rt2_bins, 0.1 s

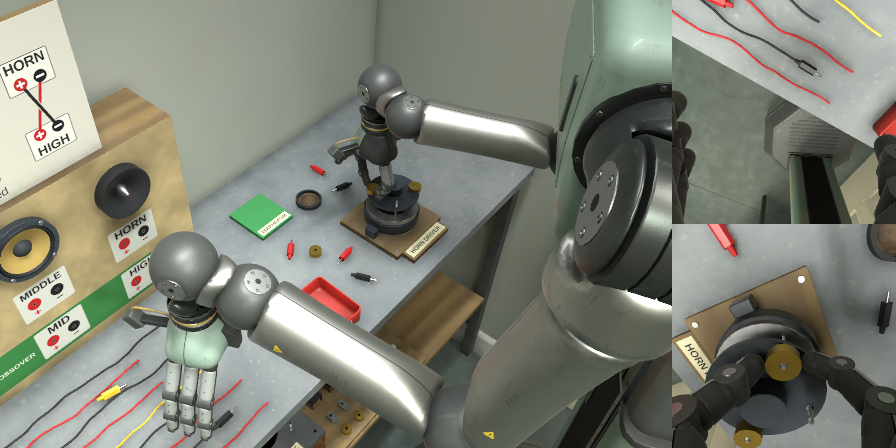R 387 -340 107, 0 -1 -100, 71 -70 1, 26, tips 0 -23 144, 23 95 135, 0 21 146, -23 96 135. L 501 194 201, 0 0 -100, 0 -100 0, 126, tips 0 76 145, 23 -74 147, 0 -74 147, -23 -74 147. Base. Camera 226 616 1001, 17 -67 -72, -97 -25 1

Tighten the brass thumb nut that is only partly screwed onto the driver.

0 128 128 128 127 128 135 217 128 129 128 128 128 128 128 126 128 128 128 128 128 128 128 128 128 128 0 128 128 128 128 128 128 128 128 128 128 128 128 128 128 128
